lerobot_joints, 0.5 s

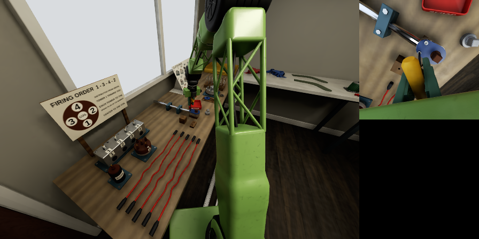R joints -4 28 107 0 45 -12, 783 49 109, 0 0 -100, 27 -96 0, 17. Torso joints 534. Base. Head -4 40. Camera 25 189 605, 77 -6 -64, -7 -100 0
{"j1.pos": -3.9, "j2.pos": 28.0, "j3.pos": 106.7, "j4.pos": 0.0, "j5.pos": 45.4, "j6.pos": -11.5, "grip.pos": 16, "t1.pos": 533.7, "forward.pos": 0.0, "left.pos": 0.0, "turn_left.pos": 0.0, "pan.pos": -4.1, "tilt.pos": 39.7}

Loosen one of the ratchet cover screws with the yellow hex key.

{"j1.pos": -3.9, "j2.pos": 28.0, "j3.pos": 106.7, "j4.pos": 0.0, "j5.pos": 45.3, "j6.pos": -56.8, "grip.pos": 0, "t1.pos": 533.6, "forward.pos": -0.1, "left.pos": 0.1, "turn_left.pos": 0.0, "pan.pos": -4.1, "tilt.pos": 39.7}
